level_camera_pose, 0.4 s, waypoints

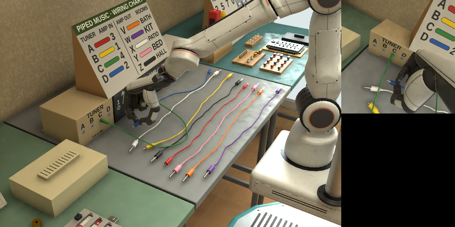R -103 750 1166, -10 98 -16, -82 1 57, 0, tips 24 49 155, 26 74 157, 9 64 92, -14 60 81, -31 59 74. Base. Camera 800, 0 52 85, 100 0 0
R474687541490598484418501557000t500500500i500500500m500500500r500500500l500500500 B500500500

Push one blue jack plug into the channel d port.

R476683540485598488449503586000t502514494i503487492m500500498r500501499l501500500
